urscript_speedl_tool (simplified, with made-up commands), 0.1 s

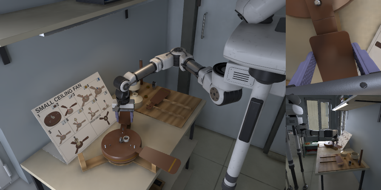R -114 748 899, 0 100 0, -100 0 5, 64. Base. Camera 1624, -1 55 84, 100 2 0

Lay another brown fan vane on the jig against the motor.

speedl(in_tool([0.004, 0.004, 0.007, 0.00, 0.00, 0.00]), a=5)
rq_move(129)
set_base([0.000, 0.000, 0.00])
